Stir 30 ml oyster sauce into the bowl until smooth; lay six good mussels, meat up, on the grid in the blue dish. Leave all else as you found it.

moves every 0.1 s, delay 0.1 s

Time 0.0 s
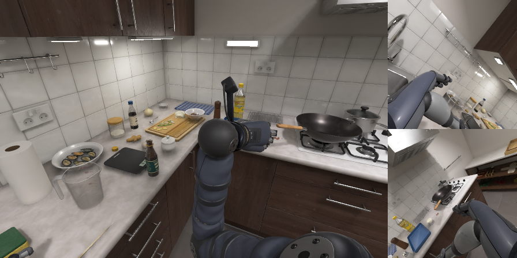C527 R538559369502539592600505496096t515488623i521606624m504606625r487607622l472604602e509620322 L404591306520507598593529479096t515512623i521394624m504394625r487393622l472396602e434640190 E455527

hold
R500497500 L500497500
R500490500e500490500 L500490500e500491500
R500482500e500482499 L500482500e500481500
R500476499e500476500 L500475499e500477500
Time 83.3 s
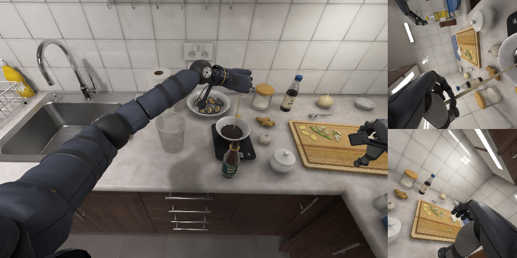C545 R610594328518593533544463582080t515499624i521594625m504595625r487595622l473596607e631584226 L547596404541549577412500547000t518463606i519446608m506456564r490458558l478458552e448584330 E518545

hold
hold
hold
hold
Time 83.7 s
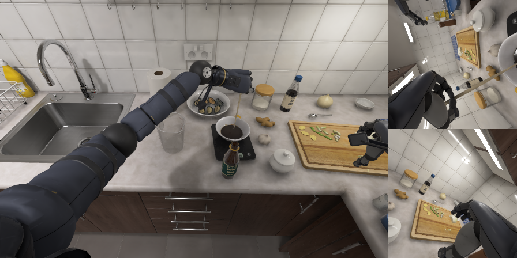C545 R610594328518593533544463582080t515499624i521594625m504595625r487595622l473596607e631584226 L547596404541549577412500547000t518463606i519446608m506456564r490458558l478458552e451589328 E518545

L499486499
L496475498499499499500
L482478492496496497500
L467493485492494495500
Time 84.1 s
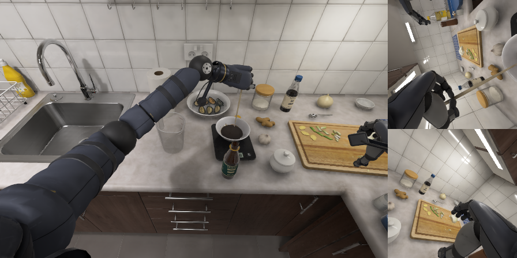C545 R610594328518593533544463582080t515499624i521594625m504595625r487595622l473596607e631584225 L547591404541549577411501546000t518463606i519446608m506456564r490458558l478458552e450587329 E518545

L456508480489492493500
L452517479488491492500e455527480
L452521479488491492500
L453521479488490492500
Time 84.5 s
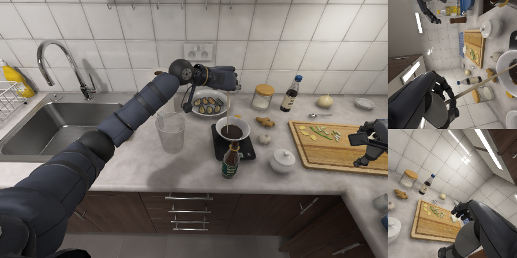C545 R610594328518593533544463582080t515499624i521594625m504595625r487595622l473596607e631584225 L530592396537556574407515535000t518463606i519446608m506456564r490458558l478458552e434595324 E518545

L454518479488489493500
L456515479487488493500
L458510481487486493500
L462507483488486494500
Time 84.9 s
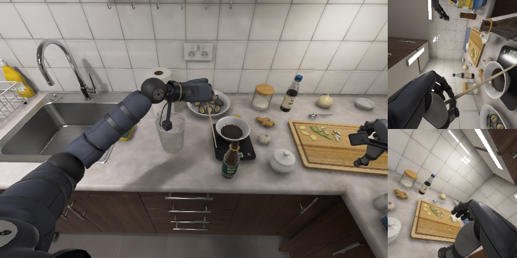C545 R610594328518593533544463582080t515499624i521594625m504595625r487595622l473596607e631584226 L510600387532565569406530516000t518463606i519446608m506456564r490458558l478458552e415602313 E518545

L466504484488485495500
L468501485488485495500
L470499486488484495500
L472497487489484496500e488504483
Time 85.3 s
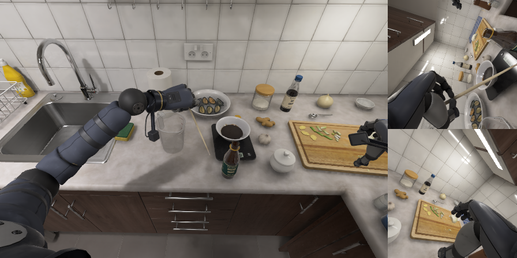C545 R610594328518593533544463582080t515499624i521594625m504595625r487595622l473596607e631584226 L495602380524574563408538489000t518463606i519446608m506456564r490458558l478458552e403603303 E518545

L473496488489484496500e492504486
L475495489489484496500
L475496489488484496500
L474497489488484496500
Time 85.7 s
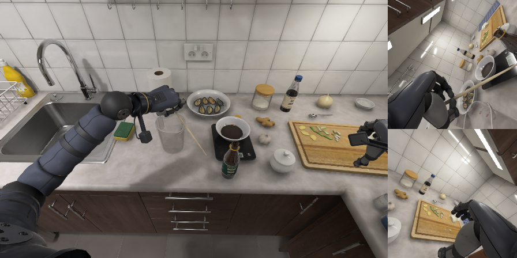C545 R610594328518593533544463582080t515499624i521594625m504595625r487595622l473596607e631584226 L483601374515582555417540462000t518463606i519446608m506456564r490458558l478458552e398605296 E518545

L473500488488485496500
L472503488489485496500
L470507487489485496500
L468511487488484496500
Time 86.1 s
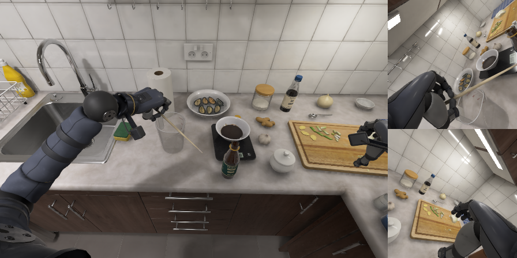C545 R610594328518593533544463582080t515499624i521594625m504595625r487595622l473596607e631584226 L471601369510590543430537438000t518463606i519446608m506456564r490458558l478458552e394605291 E518545

L466515486488485495500
L465519486488485495500e490505471
L463524485488486494500e493508467
L461528484488486494500
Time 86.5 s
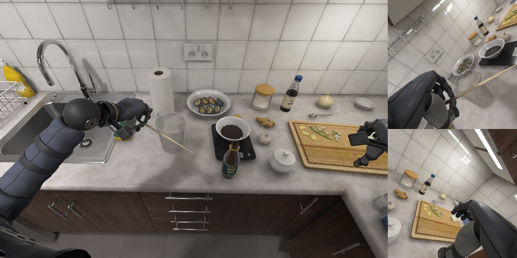C545 R610594328518593533544463582080t515499624i521594625m504595625r487595622l473596607e631584225 L456608362508596528449529419000t518463606i519446608m506456564r490458558l478458552e389605280 E518545

L460533484488486494500
L460536484489487494500
L460538484489488493500
L460538484489488493500
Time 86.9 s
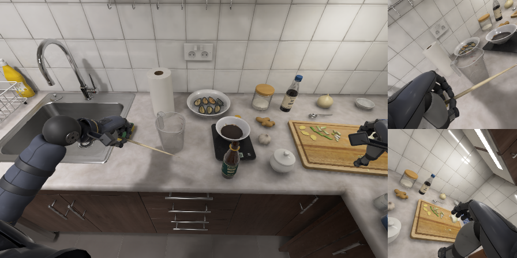C545 R610594328518593533544463582080t515499624i521594625m504595625r487595622l473596607e631584226 L440621355514598514469518407000t518463606i519446608m506456564r490458558l478458552e387610263 E518545

L462538485489488494500
L464539486490489495500
L472538489493492496500
L480537492495494497500
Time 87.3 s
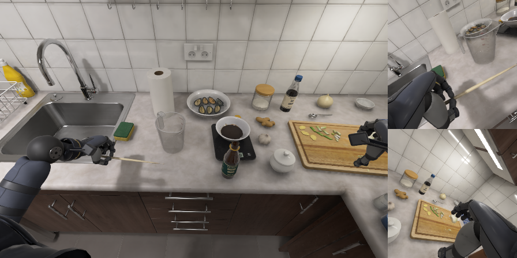C545 R610594328518593533544463582080t515499624i521594625m504595625r487595622l473596607e631584226 L424637348522597502487505401000t518463606i519446608m506456564r490458558l478458552e389612249 E518545

L489535495497496498500
L496532498
L500528500
L500524500
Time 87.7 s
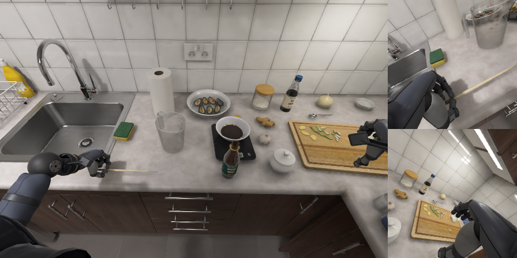C545 R610594328518593533544463582080t515499624i521594625m504595625r487595622l473596607e631584226 L418653346526597498493500400000t518463606i519446608m506456564r490458558l478458552e392615244 E518545

L500518500
L500511500
L500505500
hold
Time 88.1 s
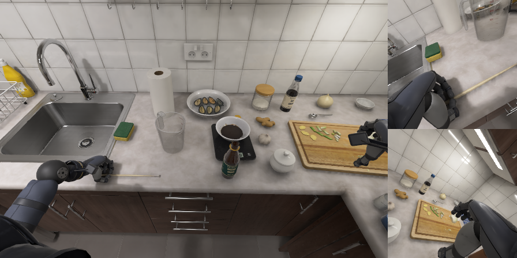C545 R610594328518593533544463582080t515499624i521594625m504595625r487595622l473596607e631584226 L418660346526597498493500400000t518463606i519446607m506456564r490458558l478458552e394617243 E518545

hold
Lt500498499i501502499
Lt500500501i500501500
Lt500502500i500498500
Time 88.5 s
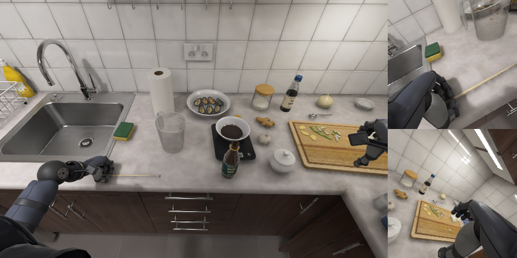C545 R610594328518593533544463582080t515499624i521594625m504595625r487595622l473596607e631584226 L418661346526597499493500400000t518463606i519446607m506456564r490458558l478458552e394617244 E518545

Lt500503500i499497500
Lt500505500i499495500
Lt500508501i499491500m500500502r500500502l500500502
Lt499509502r500501504l500501504
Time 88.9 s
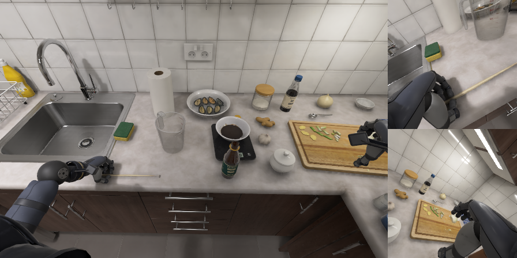C545 R610594328518593533544463582080t515499624i521594625m504595625r487595622l473596607e631584226 L418661346526597499493500400001t518465606i519443607m506456564r490458558l478458552e394617243 E518545

Lt499508502m500501507
Lt499506501i500498501m500501507l501502504
Lm500500506r500500502
Lm500500503r500500502l501501503
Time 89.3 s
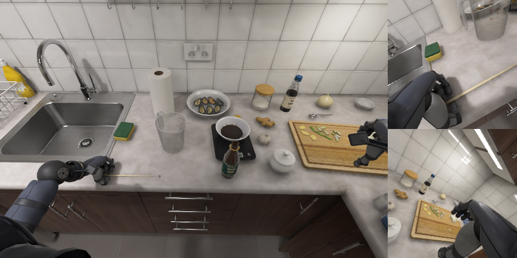C545 R610594328518593533544463582080t515499624i521594625m504595625r487595622l473596607e631584226 L418661346526597498493500400012t518473606i518436607m506457570r490459562l478460556e394617244 E518545

Lt499501500m500500502r500500502l500500502
Lt499499501r500501503
Lt499500500i500502499
L500498500t500497499i500504498m500500498r500500499l500500498
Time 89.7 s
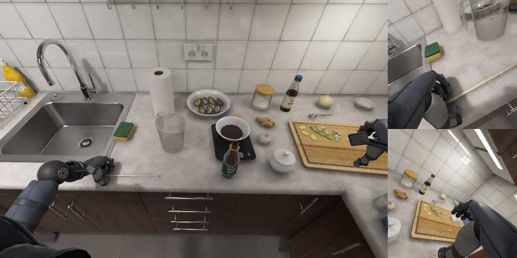C545 R610594328518593533544463582080t515499624i521594625m504595625r487595622l473596607e631584226 L418661346526597498493500400013t517474606i518436608m506457574r490459564l478461559e394617244 E518545

L500493500t500497499m500500497r500500497l501500497
L500482500t500497499m500500497
L500471500t500499501i499497501m500500502r500500502l500500502
L502463501499499500500m500500502r500500502l500500502
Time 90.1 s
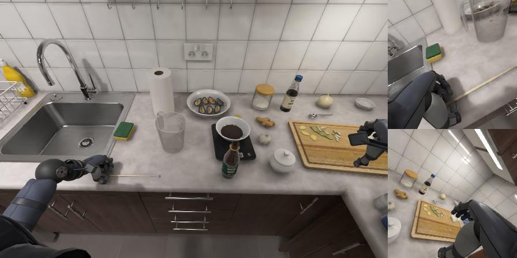C545 R610594328518593533544463582080t515499624i521594625m504595625r487595622l473596607e631584225 L418657346526597498493500400008t517471605i518439606m506457571r490460563l479461557e393616243 E518545

L505457502498497499500t500500501m500500502
L509455505497494497500m500499501r500500501l500500501
L514455507496491495500
L516460507495490495500
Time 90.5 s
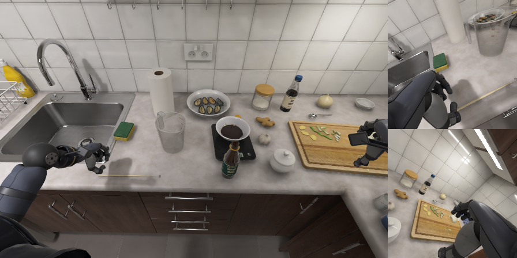C545 R610594328518593533544463582080t515499624i521594625m504595625r487595622l473596607e631584226 L420640347527596497498498400009t517470606i518436607m506457573r490460565l479461559e390613248 E518545

L514468506495491496500
L509480504497494497500
L504491502
hold
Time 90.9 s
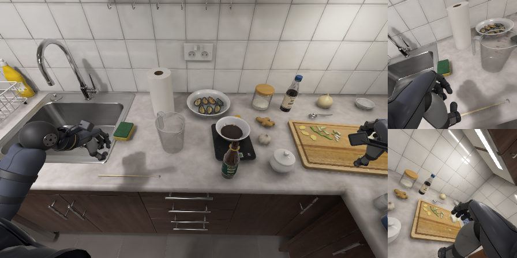C545 R610594328518593533544463582080t515499624i521594625m504595625r487595622l473596607e631584225 L426626349533594496510492401009t517470606i518435607m506456574r490460566l478461559e388611257 E518545

L500500500500500500500
hold
hold
Lt500501501i500499502m500500501
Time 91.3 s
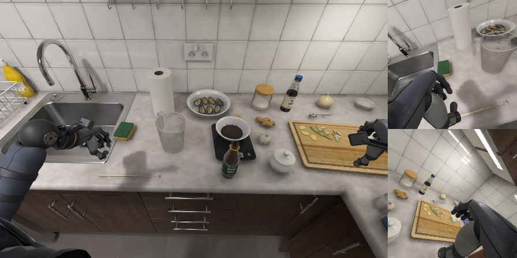C545 R610594328518593533544463582080t515499624i521594625m504595625r487595622l473596607e631584226 L426626349534594496511492401009t517470606i518435607m506456574r490460566l478461559e388611258 E518545

Lt501506508i499491511m499500508r499500502l501500501
Lt500521517i499477517m498489533r499500523l501503514
Lt499533516i501468514m498459548r497473551l499491538
Lt497533509i503473506m498445541r495447553l494460547
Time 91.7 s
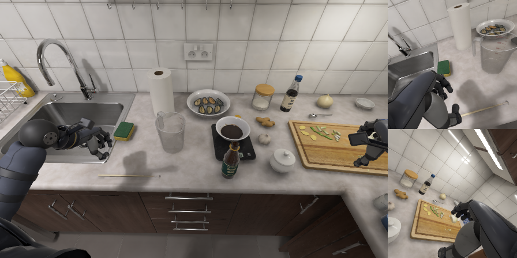C545 R610594328518593533544463582080t515499624i521594625m504595625r487595622l473596607e631584226 L426626349534594496511492401022t518477615i516425619m506456586r490461571l479462563e388611258 E518545

Lt499518502i504483500m499455519r498435531l490437530
Lt499509499i503493499l493448507
Lt500504499i502496499m500487499l499474495
Lt499504499r501494498l501489495
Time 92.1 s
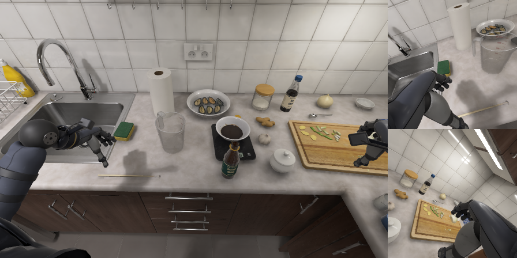C545 R610594328518593533544463582080t515499624i521594625m504595625r487595622l473596607e631584226 L426626349534594496511492401094t516508624i520396625m504403626r487400623l471407608e388611258 E518545

Lt499499500i500501500m500498499r500499499l501500500
L503497507499498499500t500489501i500509501m500511499r500508500l500508503
L509491519497495496500t500485501i500513501r500512500l500506503
L516486531495492494500t500487500i500513500m500512500r500512500l501505502e504496542
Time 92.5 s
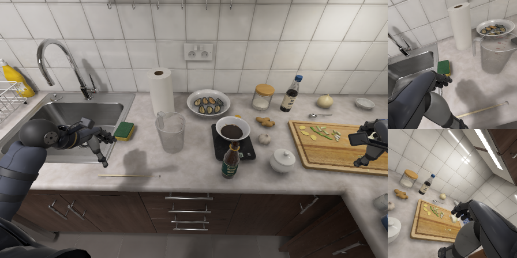C545 R610594328518593533544463582080t515499624i521594625m504595625r487595622l473596607e631584226 L427625350534594496512491401094t515508624i521398625m504399625r487396622l472402605e388611259 E518545

L520482539494490493500t500489500i500512500m500513501r500511500l501510502e508494551
L523480543494488492500t500487500i500512500m500512500r500512500l501518502
L525479543494487492500t500486500i500513500m500512500r500512500l500516501
L528480541493487491500t500488500i500512500m500512500r500512500l500506500
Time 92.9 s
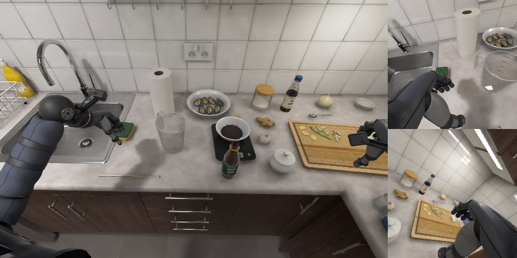C545 R610594328518593533544463582080t515499624i521594625m504595625r487595622l473596607e631584225 L435618365544589493524481405061t515491624i521415625m504416626r488412622l473415609e391608279 E518545

L529480540493487491500t500499500i500501500m500501500l500501500
L532481538494486491500t500495500i500502500m500502500r500507500l500502500
L535481537494486491500t500498500i500504500m500503500
L538482533493486491500i500503500m500503500
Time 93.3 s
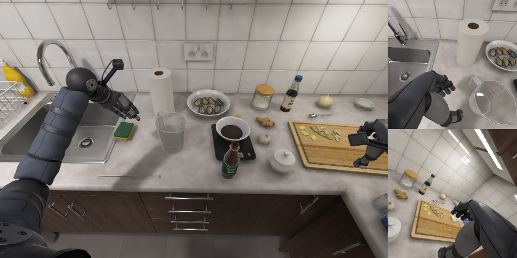C545 R610594328518593533544463582080t515499624i521594625m504595625r487595622l473596607e631584226 L448610382557582494539467414045t515482625i521422625m504423625r488424622l473423609e402605300 E518545

L539484530493485491500t500495499i500505500m500504500
L541486525493485491500t500498500i500501500m500501500
L544487520492485491500t500494499i500503499m500502499
L547490514492485492500t500502500i501500500m500501500
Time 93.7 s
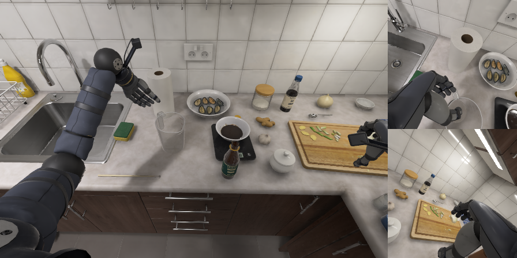C545 R610594328518593533544463582080t515499624i521594625m504595625r487595622l473596607e631584225 L465603396568573499550452428034t515477624i521428625m504427625r488427622l473425609e419601315 E518545

L550492509493485492500i500499500
L552495502493486492500
L553498496493486493500
L553501490492486494500m500499500
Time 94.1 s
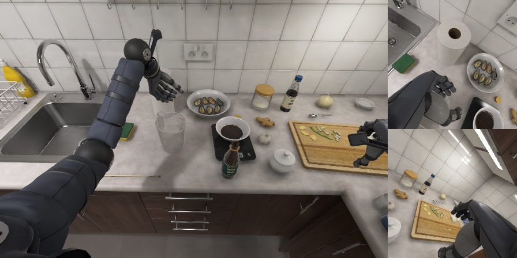C545 R610594328518593533544463582080t515499624i521594625m504595625r487595622l473596607e631584225 L486599400576565506557438446035t515478624i521428625m504428625r488427622l473425609e437598322 E518545

L553502487492486493500
L551503486492485493500e530501499
L548505485492485494500e518497501
L541507484491485494500e510496502
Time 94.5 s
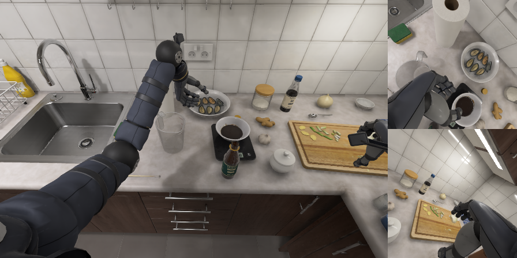C545 R610594328518593533544463582080t515499624i521594625m504595625r487595622l473596607e631584226 L509600396579559516560428466036t515479624i521427625m504427625r488427622l473425609e452599322 E518545

L534509483491485494500e507498501
L523511483491484494500e504501499
L514514483490484495500e500505496
L503518482490485495500e493509495
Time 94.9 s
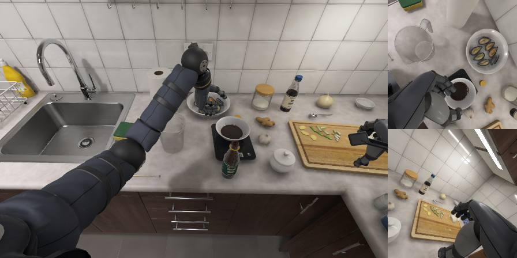C545 R610594328518593533544463582080t515499624i521594625m504595625r487595622l473596607e631584226 L524603389579555527559420490036t515479624i521427625m504427625r488427622l473425609e456598323 E518545

L492521482490485496500e489515491
L485527483490485496500e489521486
L485533485490485496500
L492535490492489498500
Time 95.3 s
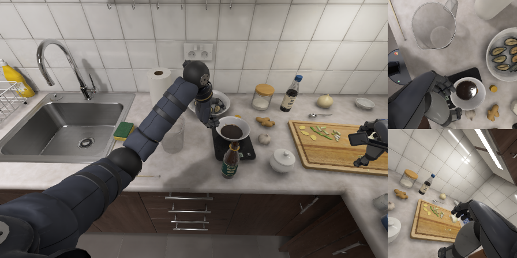C545 R610594328518593533544463582080t515499624i521594625m504595625r487595622l473596607e631584226 L522612382575555536553417515036t515479624i521427625m504427625r488427622l473425609e453604319 E518545

L501531496495494499500
L504521500
L502509501
hold
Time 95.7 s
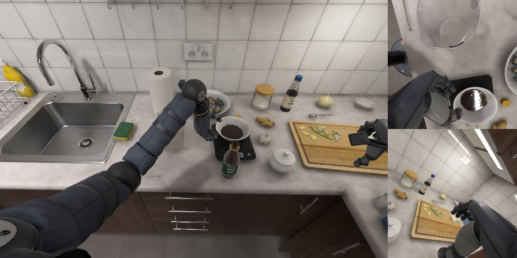C545 R610594328518593533544463582080t515499624i521594625m504595625r487595622l473596607e631584226 L521625380572556540549417527036t515479624i521427625m504427625r488427622l473425609e452611313 E518545

hold
hold
hold
hold
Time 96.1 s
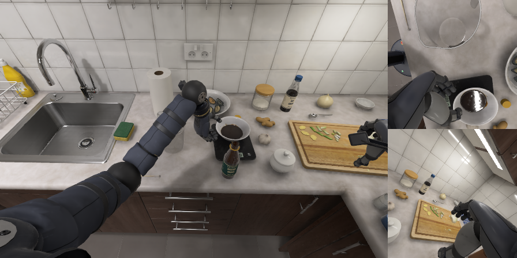C545 R610594328518593533544463582080t515499624i521594625m504595625r487595622l473596607e631584226 L521625380572556540549417527036t515479624i521427625m504427625r488427622l473425609e452611314 E518545

hold
L499499500
hold
hold
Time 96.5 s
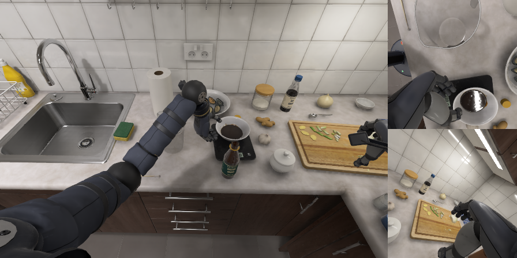C545 R610594328518593533544463582080t515499624i521594625m504595625r487595622l473596607e631584226 L521625380572556540549417527036t515479624i521427625m504427625r488427622l473425609e452611314 E518545

hold
L505510503
L509521507
L512527508
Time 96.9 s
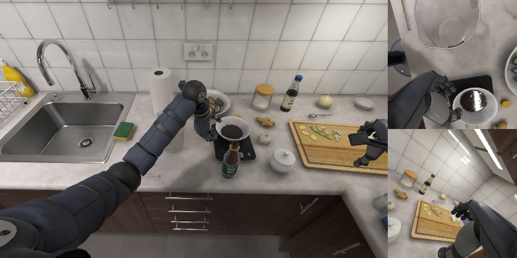C545 R610594328518593533544463582080t515499624i521594625m504595625r487595622l473596607e631584226 L521626380572556540549417527036t515479624i521427625m504427625r488427622l473425609e453611313 E518545

L512528507
L511526506
L508522505
L507518503e503499500
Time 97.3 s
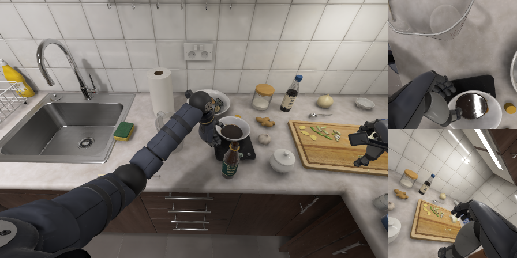C545 R610594328518593533544463582080t515499624i521594625m504595625r487595622l473596607e631584226 L526638383572556540549417527036t515479624i521427625m504427625r488427622l473425609e456612312 E518545

L505515502
L503508502
hold
hold
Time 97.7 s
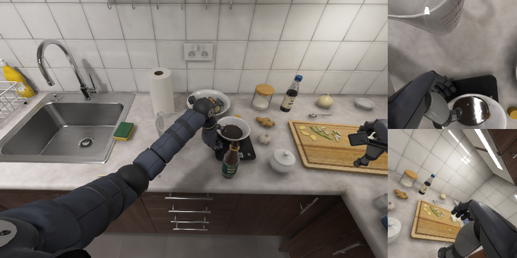C545 R610594328518593533544463582080t515499624i521594625m504595625r487595622l473596607e631584226 L529644385572556540549417527036t515479624i521427625m504427625r488427622l473425609e458612312 E518545

hold
L499500500m500501500r500501500l500501500
Lt500496500i500504500m500505500r500505500l500505500
Lr500505500l500505500
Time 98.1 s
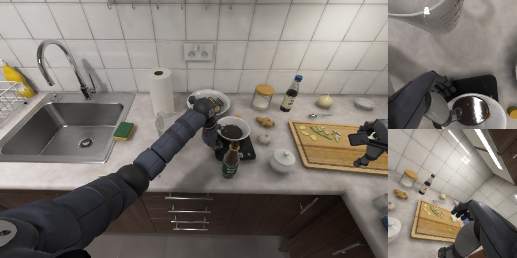C545 R610594328518593533544463582080t515499624i521594625m504595625r487595622l473596607e631584226 L529644385572556540549417527036t515479624i521427625m504427625r488427622l473425609e458612312 E518545

Lt500496500i500504500m500505500r500505500l500505500
Lt500497500i500504500m500505500r500505500l500505500
Lt500497500i500504500m500505500r500505500l500505500
Lt500497500i500504500m500505500r500505500l500505500
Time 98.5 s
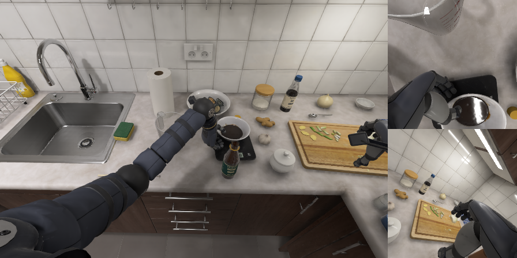C545 R610594328518593533544463582080t515499624i521594625m504595625r487595622l473596607e631584226 L529644385572556540549417527026t515474624i521432625m504433625r488433622l472431609e458612312 E518545

Lt500497500i500504500m500505500r500505500l500505500
Lt500497500i500504500m500505500r500505500l500505500
Lt500496500i500504500m500505500r500505500l500505500
Lt500496500i500505500m500506500r500505500l500505500
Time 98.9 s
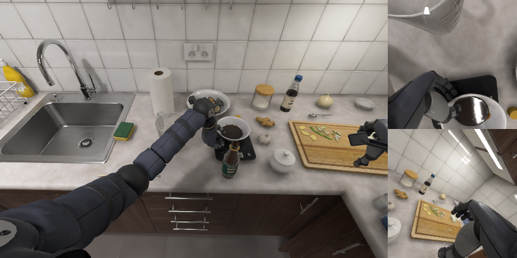C545 R610594328518593533544463582080t515499624i521594625m504595625r487595622l473596607e631584226 L529644385572556540549417527017t515471624i521437625m504440626r488439622l472438609e458612312 E518545

Lt499496500i500505500m500506500r500505500l500505500
Lt499496500i500505500m500506500r500506500l500505500
Lt500496500i500505500m500501499r500505500l501505500
Lt500496500i500505500
